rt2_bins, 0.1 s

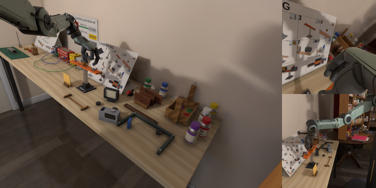R 258 693 995, 0 1 -100, 96 -29 0, 37, tips 23 27 149, 31 83 150, 8 83 150, -13 49 80. Base. Camera 405 -324 1354, 18 85 -50, 98 -15 11

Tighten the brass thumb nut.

0 129 123 127 128 128 128 191 127 129 128 128 128 128 128 128 128 128 128 128 128 128 128
